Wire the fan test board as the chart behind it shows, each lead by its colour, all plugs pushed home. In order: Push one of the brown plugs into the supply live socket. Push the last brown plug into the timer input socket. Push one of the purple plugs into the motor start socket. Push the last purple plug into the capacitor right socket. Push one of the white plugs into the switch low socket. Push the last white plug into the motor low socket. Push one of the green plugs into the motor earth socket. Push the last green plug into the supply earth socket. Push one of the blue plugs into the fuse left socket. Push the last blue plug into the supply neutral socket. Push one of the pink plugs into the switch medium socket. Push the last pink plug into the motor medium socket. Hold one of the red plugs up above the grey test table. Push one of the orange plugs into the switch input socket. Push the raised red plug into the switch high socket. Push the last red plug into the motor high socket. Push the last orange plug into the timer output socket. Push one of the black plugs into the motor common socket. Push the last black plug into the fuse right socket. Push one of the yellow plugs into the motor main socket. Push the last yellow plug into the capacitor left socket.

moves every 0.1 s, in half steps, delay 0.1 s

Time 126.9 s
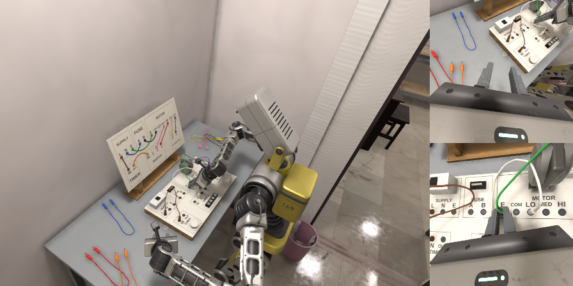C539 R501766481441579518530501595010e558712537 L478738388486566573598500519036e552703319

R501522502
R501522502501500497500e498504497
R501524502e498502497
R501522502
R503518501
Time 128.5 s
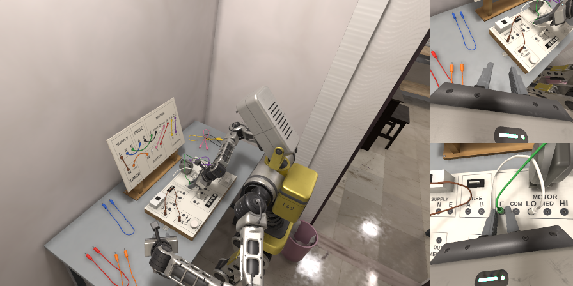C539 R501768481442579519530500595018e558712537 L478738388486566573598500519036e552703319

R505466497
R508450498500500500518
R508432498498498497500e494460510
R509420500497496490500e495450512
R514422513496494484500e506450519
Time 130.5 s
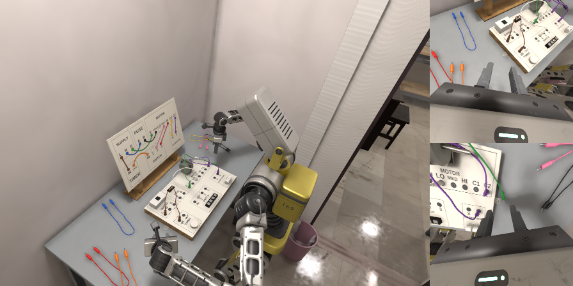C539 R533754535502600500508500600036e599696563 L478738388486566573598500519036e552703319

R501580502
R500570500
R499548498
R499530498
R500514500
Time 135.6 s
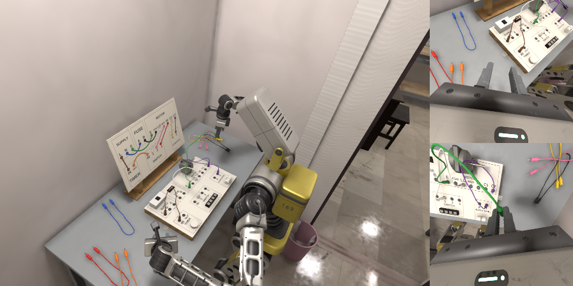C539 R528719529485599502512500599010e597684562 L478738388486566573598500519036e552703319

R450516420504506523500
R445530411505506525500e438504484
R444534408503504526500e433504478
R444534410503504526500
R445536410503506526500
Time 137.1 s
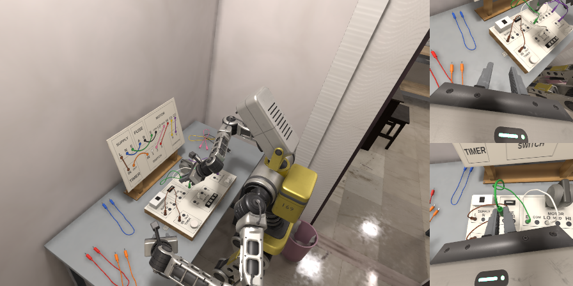C539 R487743461431570520528500596010e542698517 L478738388486566573598500519036e552703319

R472558454503502514500e485532442
R483566478e496532464
R493566492501500502500e501532477
R500556500
R504542500
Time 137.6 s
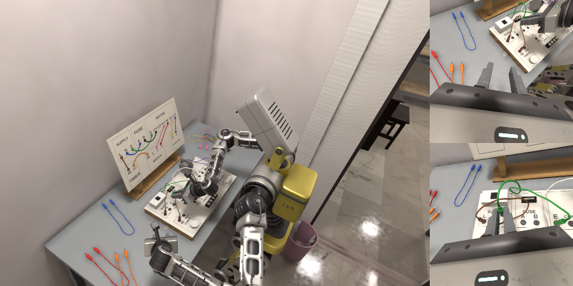C539 R482758452426563523530500596010e540706507 L478738388486566573598500519036e552703319

R504526500
R506514499
R504506500
R504502500
hold
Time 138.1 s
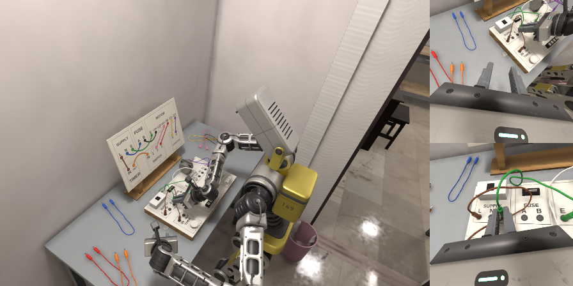C539 R483763452426563523529500596010e541709506 L478738388486566573598500519036e552703319

hold
hold
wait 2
R498502501500502496500
R497504502498502492500
R496506500497500490500
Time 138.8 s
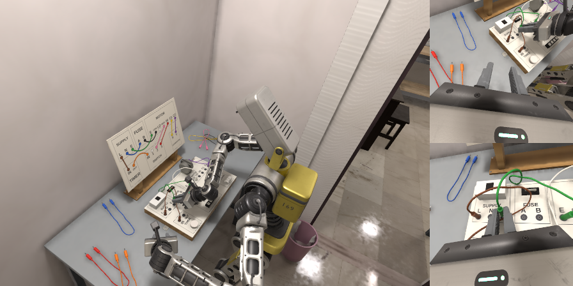C539 R483763452428566523530500595010e541709506 L478738388486566573598500519036e552703319

R497508502497500490500
R497508499
R498508501
R500508500
R500508500
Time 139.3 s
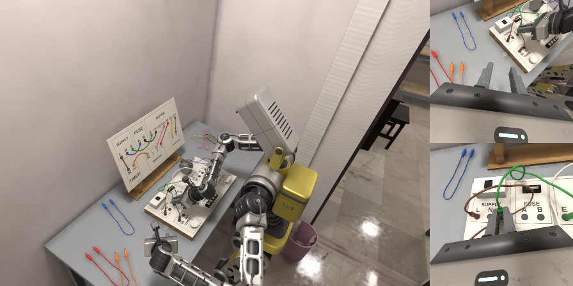C539 R482765452431569522530500595010e541710507 L478738388486566573598500519036e552703319

R503506498501500497500
R506504499499500494500
R511504499
R514506497498500492500
R516506496495500482500
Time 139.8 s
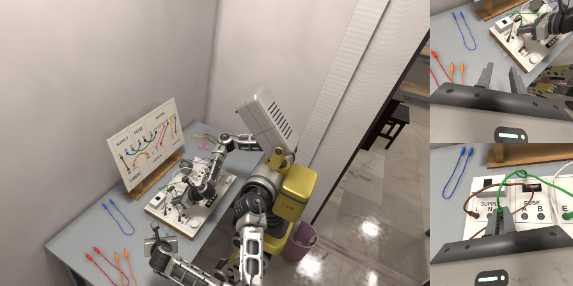C539 R483766452433571522531500595011e541710507 L478738388486566573598500519036e552703319

R511508496493500476500e498494501
R507510496498500488500e499498498
R505512497502498503500e500504496
R506516499e501506497
R506518499
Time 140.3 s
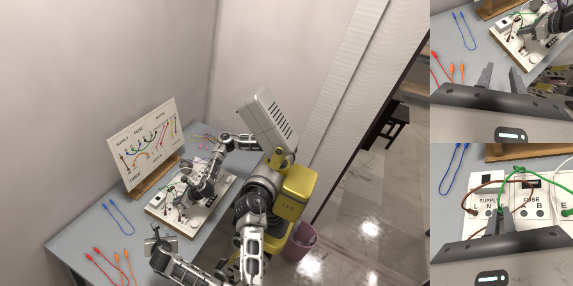C539 R484767452435573521530500595011e541710507 L478738388486566573598500519036e552703319

R506520499499500498500
R506522499
R504522500
R500518500
R500516500
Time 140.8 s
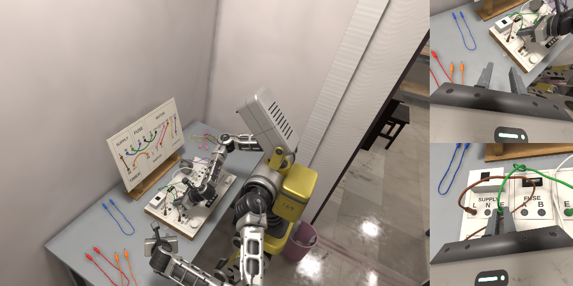C539 R484769451434573521530500595011e541711506 L478738388486566573598500519036e552703319

R498518501
hold
R501518502
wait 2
R500508500 L495502503496506500500
R500500500499500494510 L491504508491512500500
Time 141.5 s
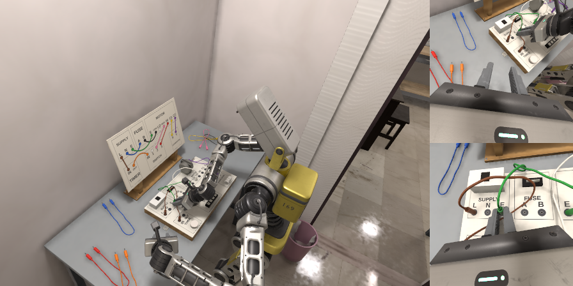C539 R484769451435573521530500595011e541711506 L478738388487567573599501517036e551702319

R502498499500500496507 L481508515484524500500
R503496501 L477512520475534500500
R502490499 L469516527467544503500
R502482499 L462518531464552504500
R507466496 L459518532461556508500
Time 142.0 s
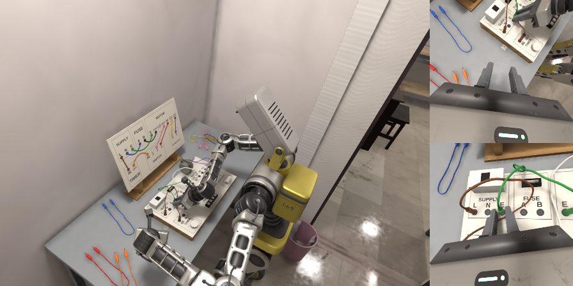C539 R484766451436574521530499595017e541710507 L471741394508583556599502483036e527694324

R510450497500500500518e495474507 L456516532461556513500
R510430497500498500500e493460513 L455516530463556516500
R510418501500496500500e494456515 L453516531465556520500
R514420513501492502500e501454530 L450516533467556523500
R521430525501490502500 L447514532469556527500
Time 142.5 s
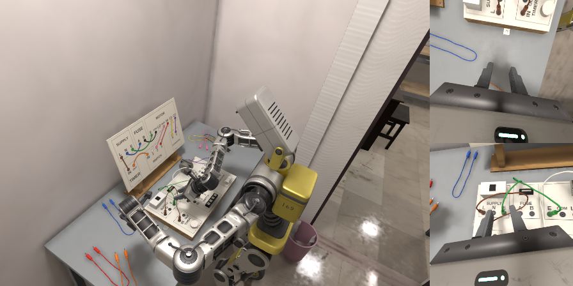C539 R487748452435574519527499596035e540700511 L458745402514597519576502435036e502685341

R531450547501488502500 L447512532474556531500e454476558
R539470565501488502500 L445512533477556533500
R546484582499486503500 L443510537481556536500
R547494591499486503500 L444512539484556537500
R543500600501488502500e581486608 L443510541488556539500
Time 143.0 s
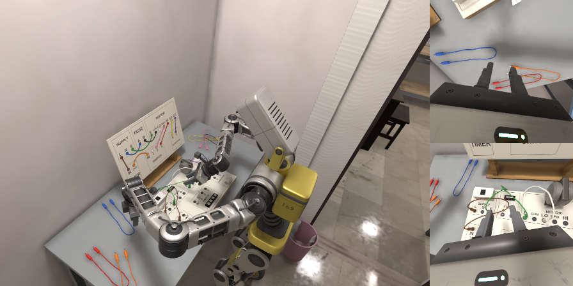C539 R498740470431572510515500599035e551695534 L444749411487599497532502405036e492681355

R535500602501488502500e595482600 L442508544493556541500e488500523
R535498602501486502500e611486596 L442508544498556540500
R540498599501486502500e624490586 L443508546500556541500
R543500597501488502500e633490574 L444510548505556541500
R543498597501488502500e641486558 L446506551511558540500
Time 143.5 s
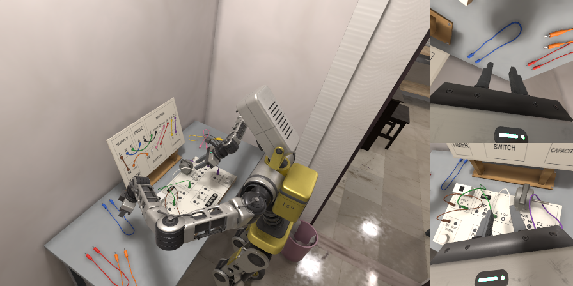C539 R508740496429571502503500600035e581692558 L428751424453588510480501402036e490682359

R550498596501486502500e652484541 L448506550514556538500
R554498591499486503500 L450504549518556536500
R559498588499488503500 L457504545520550532500
R565498587500488500500 L464504538519544526500
R572498583500486500500 L475502528515532519500
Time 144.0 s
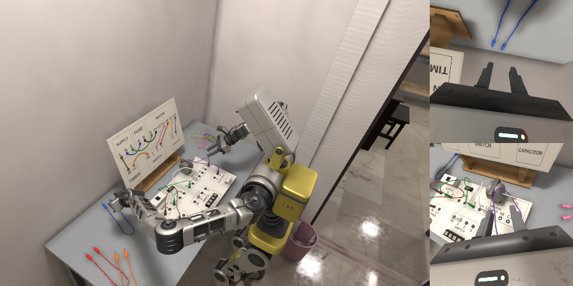C539 R523739520428569493490500600035e622689563 L416752436443567547436501423036e490687359

R577498580501486502500 L481500515510518513500
R583500577501486502500 L491500505504508507500
R588500574499486503500 L496498500
R590498571499486503500e605516429
R594498569501486502500e589518429
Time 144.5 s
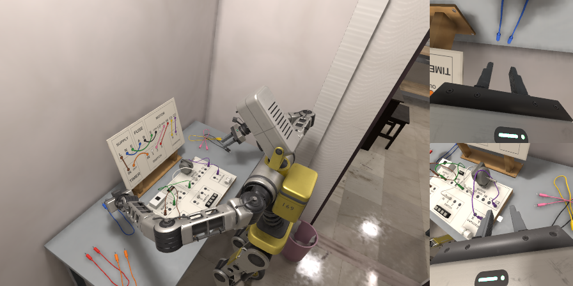C539 R546739541428568484478500598035e657692548 L414752439444562555430499429036e489688360

R598498564501486502500e573526429
R602498562499484503500
R596498552499486503500 L500500500
R582498543500488500500
R554500531500490500500
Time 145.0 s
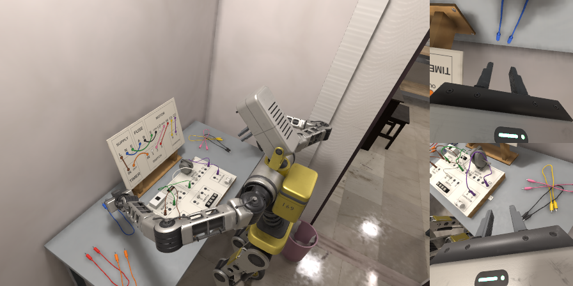C539 R571738556429566476468500595035e671697532 L414752439444562555430500429036e489688360

R529500523
R510502510
hold
hold
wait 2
R500502500
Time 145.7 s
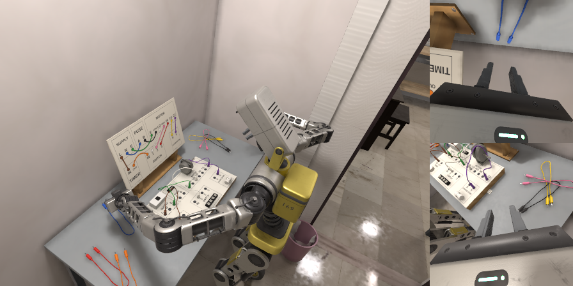C539 R574738559429566474465500594035e672698531 L414752439444562555430500429036e489688360

hold
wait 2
B504500500
B516500500
B531500500
B540500500
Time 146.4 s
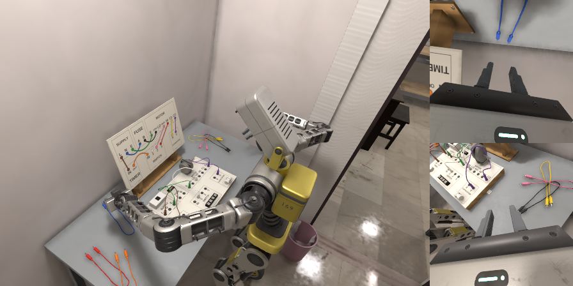C539 R571738561429565474465499594035e666698534 L411752440443561555430500429036e484688363

B536500501
R500500500 B521500501
hold
hold
hold
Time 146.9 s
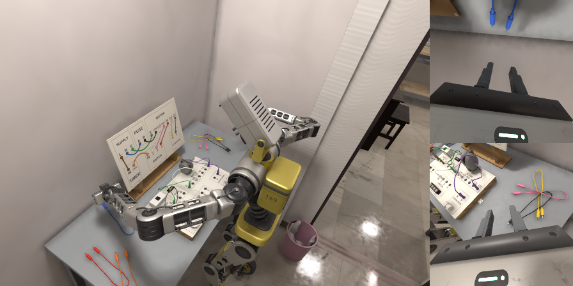C539 R560738567429566474465500594035e657698539 L400752446444562555430500429036e475688368

hold
hold
hold
L500514500500500500485
L500532500
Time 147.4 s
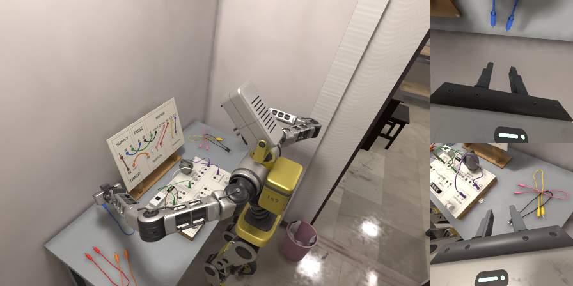C539 R560738567429566474465500594035e658698539 L400752446443562555430500429036e475689368

L500550500
L500562500
L500570500
L500568500
L502562499
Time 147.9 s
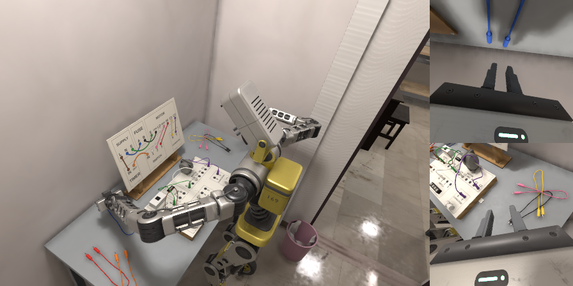C539 R560738567429566474465500594035e658698539 L400767446444562555430500429021e474698372

L502554499
L499538498
L498524501
hold
L500504500
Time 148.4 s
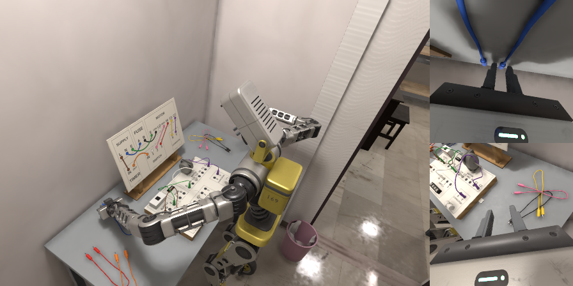C539 R560738567429566474465500594035e658698539 L400778446444562555430500429021e474705374

hold
L500500500500500500479
hold
hold
hold
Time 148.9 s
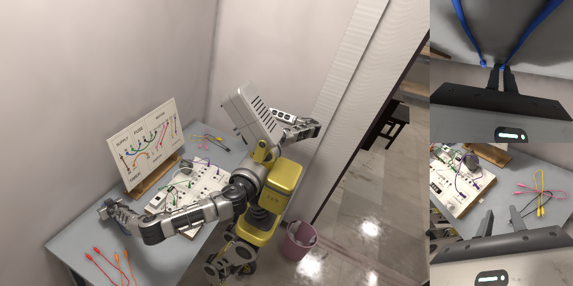C539 R560738567429566474465500594035e658698539 L400778446444562555430500429010e474705374

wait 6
L498490501
L500478500
L500462500
L499450498
L500440500
L501442502
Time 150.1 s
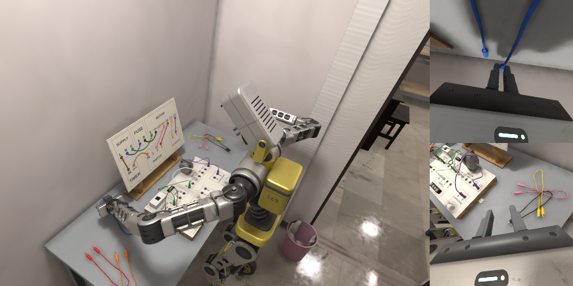C539 R560738567429566474465500594035e658698539 L400769446443562555430500428010e474697371

L500456500
L500472500
L500488500
hold
hold
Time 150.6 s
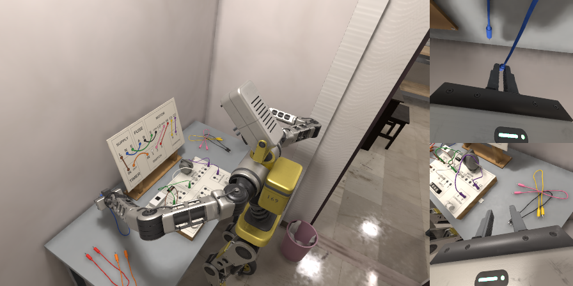C539 R560738567429566474465500594035e658698539 L400761446444562555430500429010e474691370

hold
B495500500
B483500500
B469500500
B461500500
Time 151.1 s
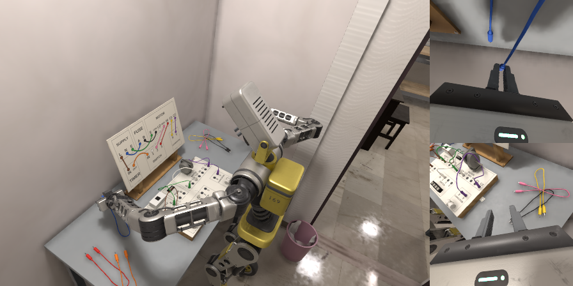C539 R567738563429566474465500594035e663698536 L407761442444562555430500429010e480691367

B465500500
L500500500 B479500500
hold
hold
hold
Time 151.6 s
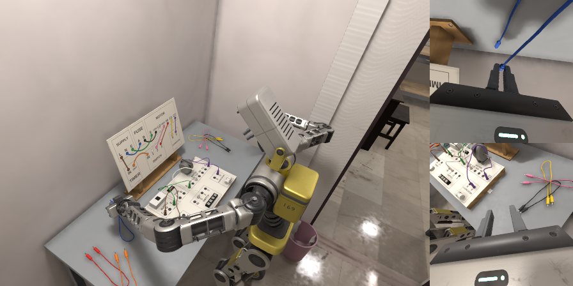C539 R574738559429566474465500594035e672698531 L414761438444562555430500429010e488691362

hold
hold
hold
hold
hold
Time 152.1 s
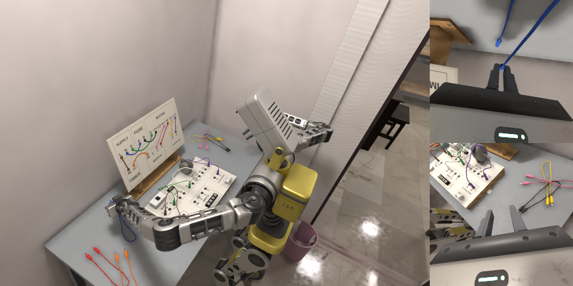C539 R574738559429566474465500594035e672698531 L414761438444562555430500429010e488691362

hold
hold
L507496492499496498500
L513490479497488495500
L522480458494478490500
L534470442492470486500
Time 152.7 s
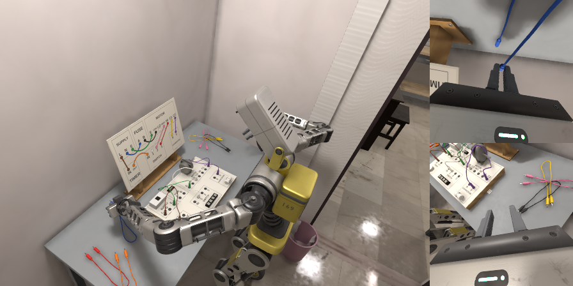C539 R574738559429566474465500594035e672698531 L417759434442565548436501423010e491692357

L543460425490460483500
L552458413489454481500
L557454409490452478500
L558454408491450475500
L559454409493450474500
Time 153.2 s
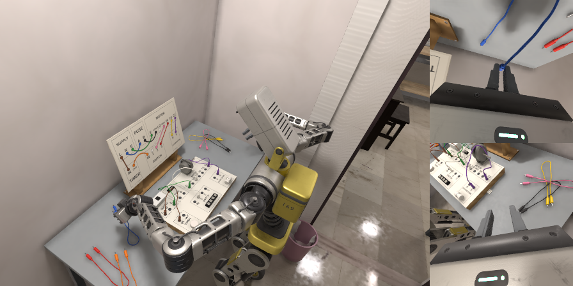C539 R574738559429566474465500594035e672698531 L428748414440577522468502405010e501688342

L560454411495450475500
L562454410497450474500
L562454410499450473500
L563454412503452473500
L564454414504452475500
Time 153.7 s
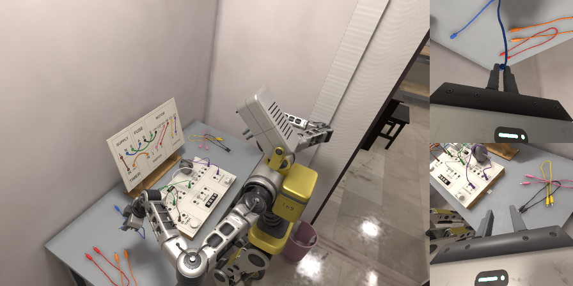C539 R574738559429566474465500594035e672698531 L445736390455589495513502401010e512688332

L564452414506450474500
L564452418509450475500
L563454424511450475500
L560458432512450477500
L556470462515450478500
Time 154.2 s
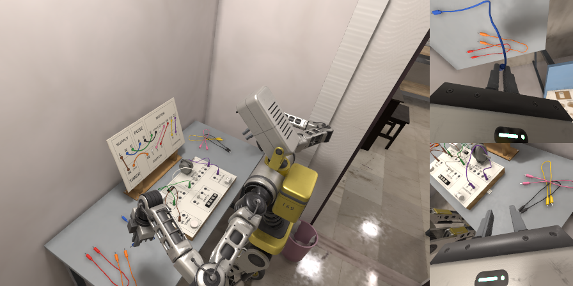C539 R574738559429566474465500594035e672698531 L463722367482598488560502420010e523691326

L550486499517452481500
L542504543518452483500
L536516576519450485500
L532526599522450486500
L531530609524450489500
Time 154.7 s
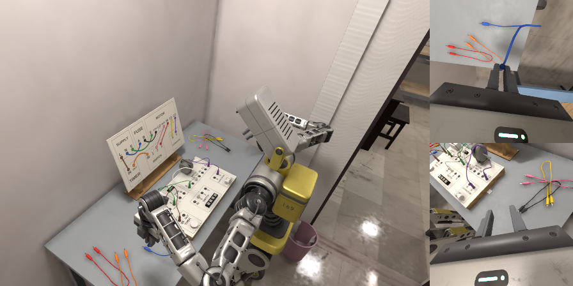C539 R574738559429566474465500594035e672698531 L473723376498600499587501450010e521690327

L529532612525452491500
L526532612526452493500
L526530612527450494500
L526530612527450499500
Re501500502 L524530613526452501500e471488521
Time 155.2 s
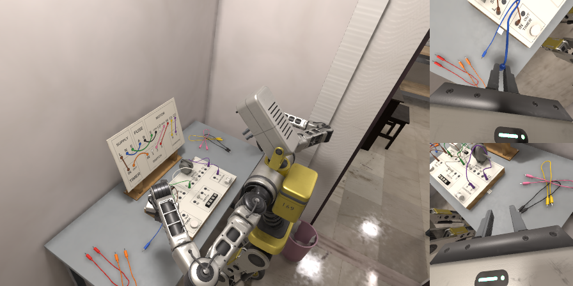C539 R574738559429566474465500594035e672698531 L481732408499597522600502498010e513688331

L521528612527452503500
L519526611526450506500
L520530610526450506500
L518530609525450509500e436484566
L519528608523452512500
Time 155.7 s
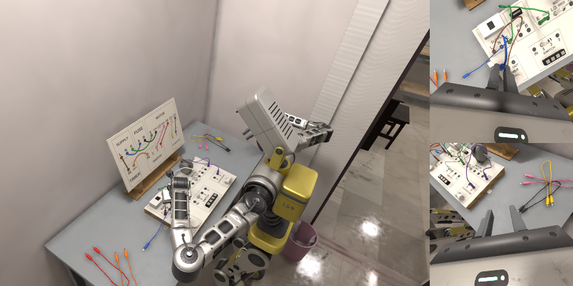C539 R574738559429566474465500594035e672698531 L486739434483591538592502539010e500684344

L518528605522454515500
L519532599521456513500
L516540582519462510500
L513550564517472509500
L507558537510482506500e483542567
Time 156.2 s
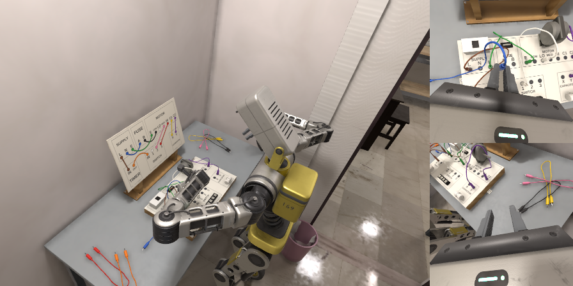C539 R574738559429566474465500594035e672698531 L491749458458581541570501571010e484690374

L504562519
L498554505501498502500
L497542502
L496524500
L494514501
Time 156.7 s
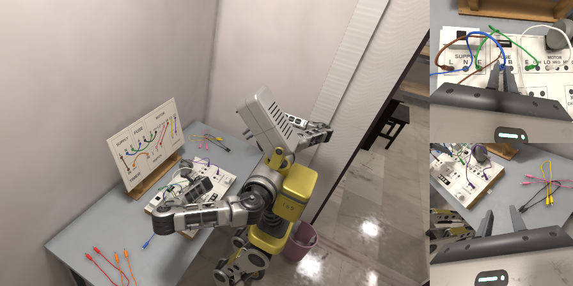C539 R574738559429566474465500594035e672698531 L491762462454579541566500575010e483698379

L496506500
hold
hold
hold
hold
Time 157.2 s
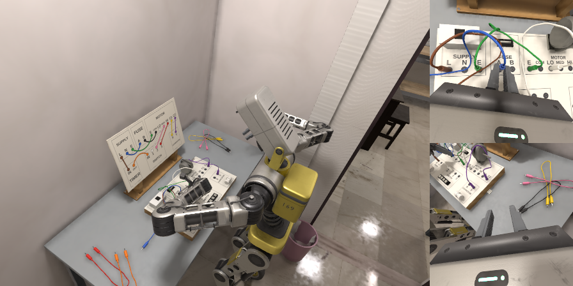C539 R574738559429566474465500594035e672698531 L490763462454579541566500575010e484698379

L498500501
hold
hold
hold
L497504499
L497508499499500498500
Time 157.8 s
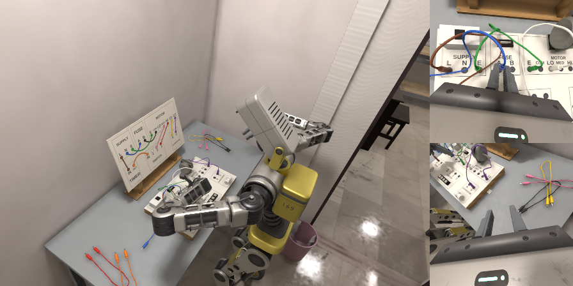C539 R574738559429566474465500594035e672698531 L490763462454579541566500575010e484698379

L497510499
L500510500
L501510502
L500512500
L500516500
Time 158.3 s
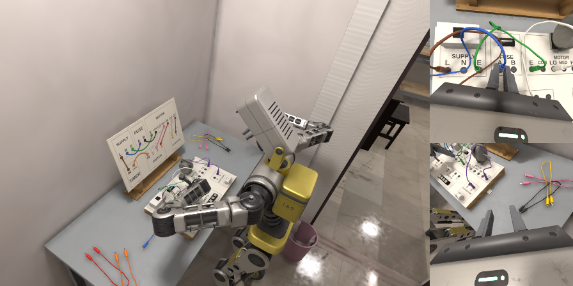C539 R574738559429566474465500594035e672698531 L490766462454579541566500575010e484699379

L499518498
L499522498e500506504
L499522498
L499524498
L499524498
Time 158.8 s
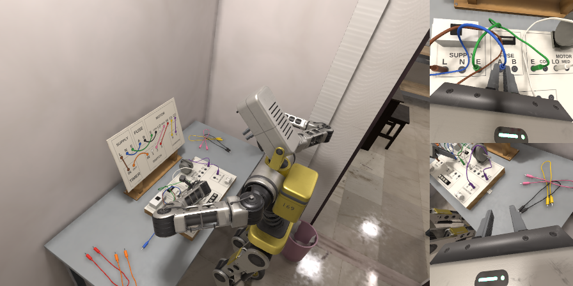C539 R574738559429566474465499594035e672698531 L490768462453578541566500575010e484701379

hold
hold
L499516498
hold
L499514498
